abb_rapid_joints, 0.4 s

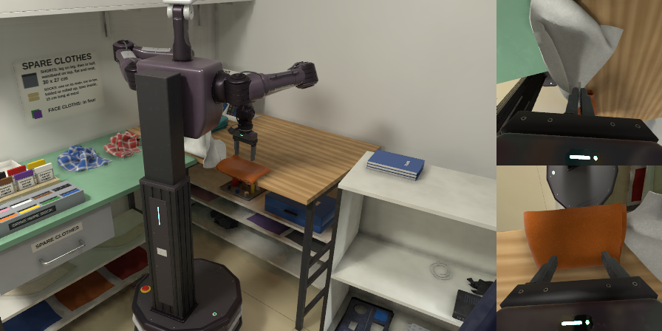R joints 98 40 -122 129 -65 -11 10, 321 -143 870, 0 0 -100, 27 96 0, 85. L joints 104 53 -100 124 -72 14 40, 393 124 1006, -3 -26 -97, 84 -53 12, 4. Torso joints 751. Base. Camera -1280 -856 1661, 83 36 -43, 41 -91 2
T_ROB_R: MoveAbsJ [98.2,39.6,-121.7,128.5,-64.8,-11.2,10.2], vmax, fine, tool0;
T_ROB_R: g_MoveTo 85.2;
T_ROB_L: MoveAbsJ [104.1,52.7,-99.9,123.7,-72.4,13.8,39.7], vmax, fine, tool0;
T_ROB_L: g_MoveTo 4.3;
Set_torso [751.0];
Set_base [0.0,0.0,0.0];

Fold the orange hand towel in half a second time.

T_ROB_L: MoveAbsJ [103.8,50.8,-100.0,119.8,-72.4,14.2,37.9], vmax, fine, tool0;
T_ROB_L: g_MoveTo 2.3;
Set_base [-15.6,1.7,-0.1];
